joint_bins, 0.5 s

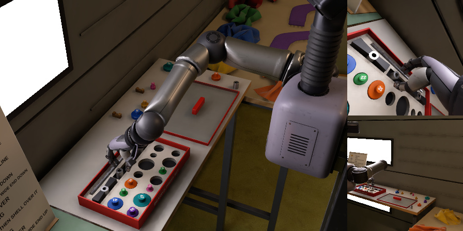R joints 100 -2 70 89 62 76 -77, 490 151 48, 1 -3 -100, 100 -9 1, 31, tips 13 16 104, 20 60 105, 5 59 105, -9 34 55. Torso joints 808. Base. Camera -40 882 914, 35 -71 -61, -89 -45 0

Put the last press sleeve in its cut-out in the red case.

147 207 115 216 114 131 147 90 128 129 128 128 128 128 128 128 128 128 128 128 128 128 128 128
